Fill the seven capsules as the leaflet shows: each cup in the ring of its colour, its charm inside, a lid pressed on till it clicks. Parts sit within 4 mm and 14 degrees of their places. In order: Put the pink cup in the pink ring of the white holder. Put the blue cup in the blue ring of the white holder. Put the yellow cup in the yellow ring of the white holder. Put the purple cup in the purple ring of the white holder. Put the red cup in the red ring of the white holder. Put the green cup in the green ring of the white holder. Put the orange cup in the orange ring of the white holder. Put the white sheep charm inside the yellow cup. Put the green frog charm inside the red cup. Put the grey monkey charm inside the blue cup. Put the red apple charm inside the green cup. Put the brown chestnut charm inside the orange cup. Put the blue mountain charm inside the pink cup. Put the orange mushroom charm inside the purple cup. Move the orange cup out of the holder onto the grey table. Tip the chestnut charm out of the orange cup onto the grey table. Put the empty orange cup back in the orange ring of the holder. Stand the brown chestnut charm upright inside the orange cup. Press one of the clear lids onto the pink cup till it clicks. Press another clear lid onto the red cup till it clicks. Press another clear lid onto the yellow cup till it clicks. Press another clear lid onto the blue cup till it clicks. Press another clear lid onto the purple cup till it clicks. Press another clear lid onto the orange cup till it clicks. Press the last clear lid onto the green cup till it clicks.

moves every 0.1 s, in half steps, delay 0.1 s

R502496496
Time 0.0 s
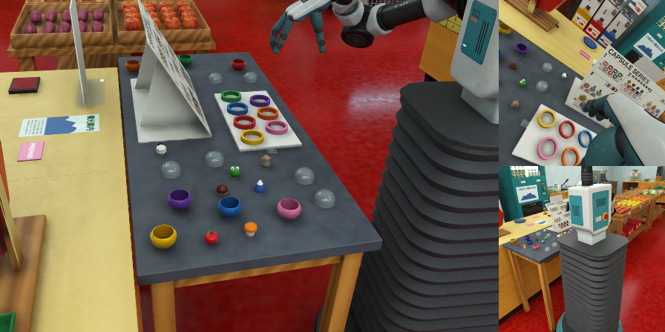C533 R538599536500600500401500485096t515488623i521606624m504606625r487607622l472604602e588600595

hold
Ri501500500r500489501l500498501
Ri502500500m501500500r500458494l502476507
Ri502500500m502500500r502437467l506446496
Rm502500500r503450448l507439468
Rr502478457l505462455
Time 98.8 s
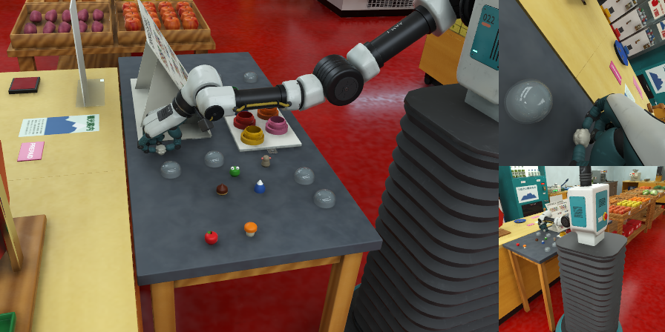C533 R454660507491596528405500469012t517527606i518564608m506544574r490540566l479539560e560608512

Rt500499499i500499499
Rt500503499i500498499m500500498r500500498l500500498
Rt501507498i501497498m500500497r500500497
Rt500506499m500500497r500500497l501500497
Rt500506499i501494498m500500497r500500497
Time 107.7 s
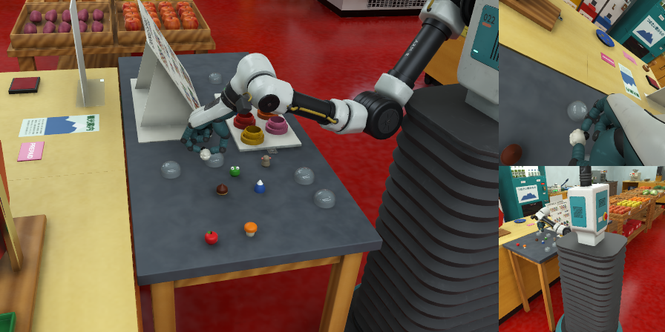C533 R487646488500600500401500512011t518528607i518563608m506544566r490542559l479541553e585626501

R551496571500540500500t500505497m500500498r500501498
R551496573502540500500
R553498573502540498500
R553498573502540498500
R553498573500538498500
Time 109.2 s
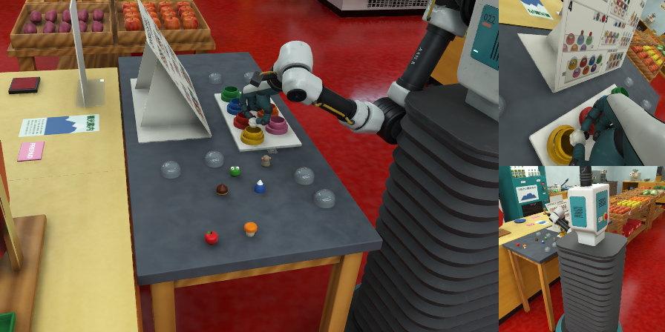C533 R513645525500600500433500574010t517528607i518563609m506544566r490542558l479541553e598636518

R500510498
R500522498
R502526498500502500500
R502520498
R502510498
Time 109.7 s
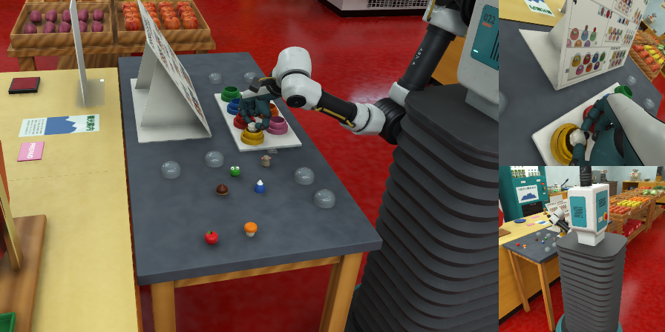C533 R512650525500600500433500574010t517528607i518563609m506544567r490542560l479540554e600637519

R502504498t500501499i501496498m500500501
Ri500499500m500500501
R502498500t500499500i500501500m500500499
Rt500496501i500504500m500500499
Rt499495500i499505500
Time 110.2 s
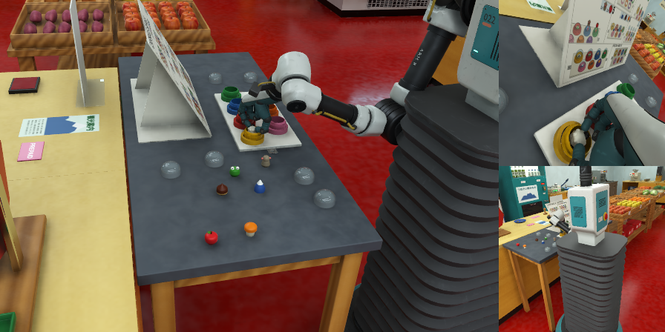C533 R512652525500600500433500574011t517528607i518564609m506544567r490542560l479540554e600637519

Rt500497500i499505500m500500502r500500502l500500502
Ri499503499m500500503
hold
Rr500499501
Rm500500502r500500502l500500501
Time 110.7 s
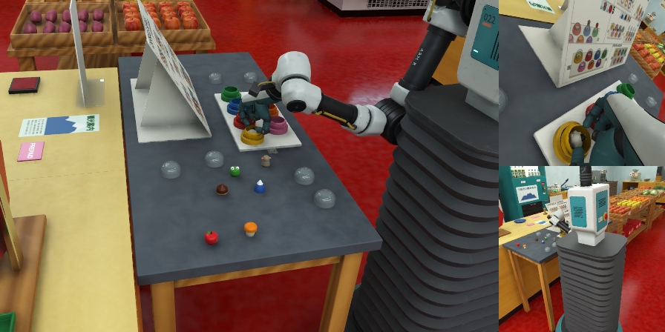C533 R512652525500600500433500574018t517524607i517570608m506543570r490541562l479540556e601637519

Rt500501499i500499500m500500503r500500502l500499502
Rm500500503r500500502l500499503
Rm500500503r500500502l500500502
Rl501500501
R502492498500494500500r500499501
R502482498502486500500r500499501
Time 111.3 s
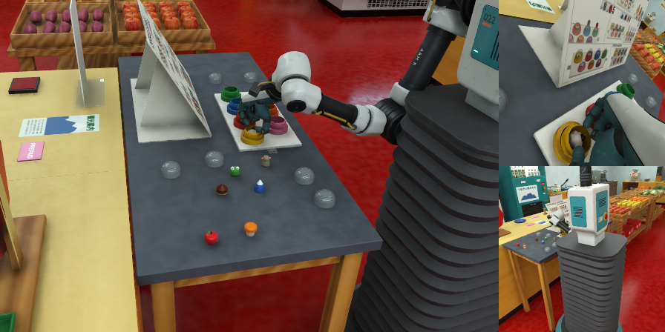C533 R512651525500600500432500573016t517525606i517569608m506543574r490541565l479539559e601637519

R500476494502476500500t500497500i500503499
R498474488500466500500
R496480476500460500500i500502500
R494488468500458500500
R493496460500458500500
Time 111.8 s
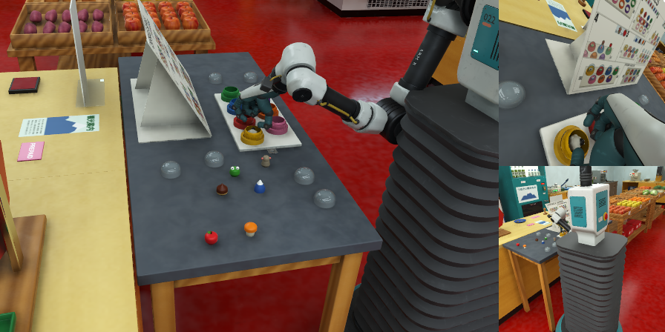C533 R511647521500600501414500551020t517522606i517571608m506543574r490540566l479539559e601637520

R491498460500460500500
R491496458500460500500
R491496460498458500500
R493498460498458500500
R493498464500460502500
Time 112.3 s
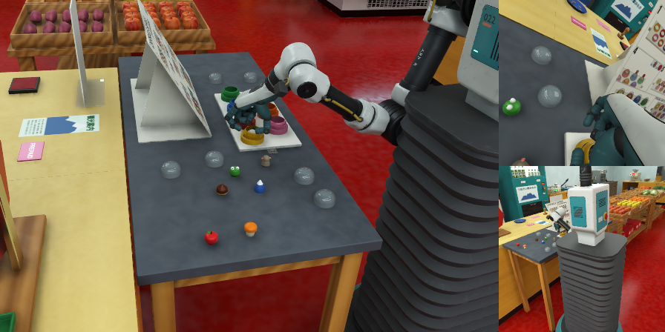C533 R509647511501600501401501517020t517522606i517571608m506543574r490540566l479539559e601637518

R493498462500460502500
R493498462500458500500
R491498462498458500500
R491498464498458500500
R491498462500460500500
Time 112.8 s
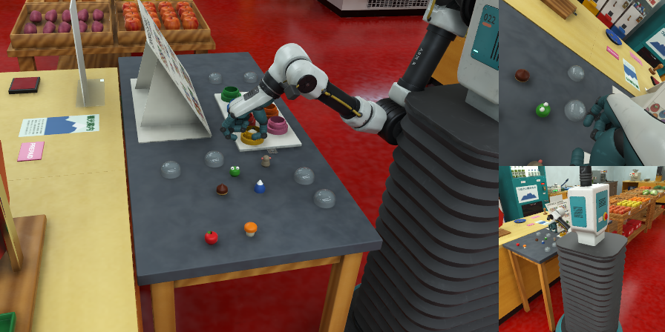C533 R506648502500600500402500480020t517522606i517571608m506543574r490540566l479539559e598636518

R491500458500460500500
R491500454500458500500
R491500454500458500500
R491500456498460500500
R491502460498462500500
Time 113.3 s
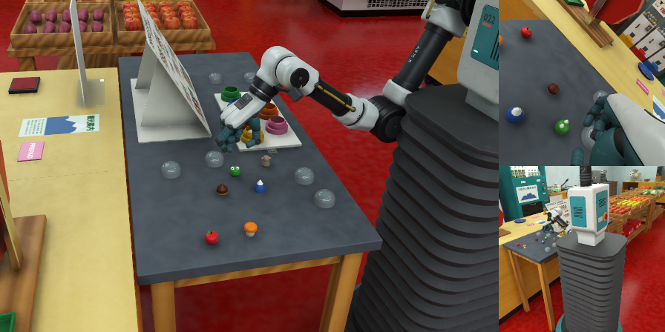C533 R503648492500600501414501449020t517522606i517571608m506543574r490540566l479539559e594634516

R492500466500466500500
R496498476500474500500
R498498484498484502500
hold
hold
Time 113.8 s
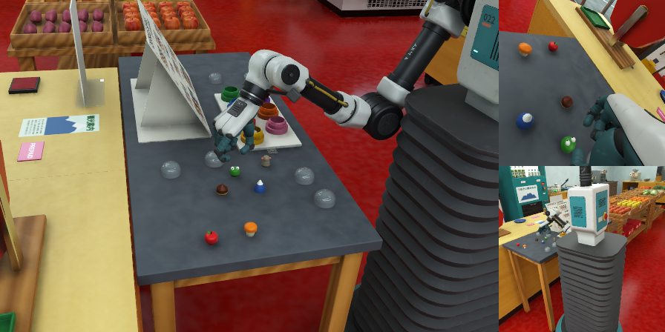C533 R501649485500600500428500431020t517522606i517571608m506543574r490540566l479539559e589632516

hold
R504510500
R504526500
R504534500502502498500
R502532500
R502524498
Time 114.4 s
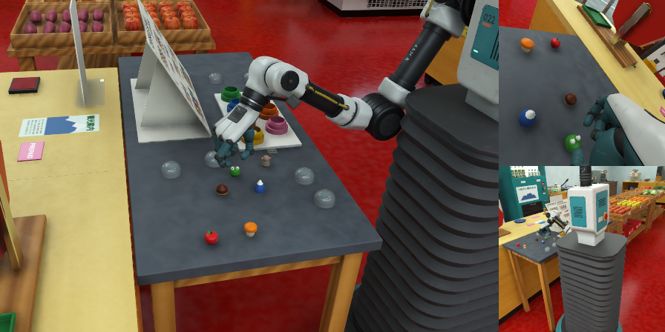C533 R502655486501600501427501431020t517522606i517571608m506543574r490540566l479539559e590633516

R502520500t500505500i500495500
R502510500
R502504500i500495500
Rt500502500i500495500
Ri500495500
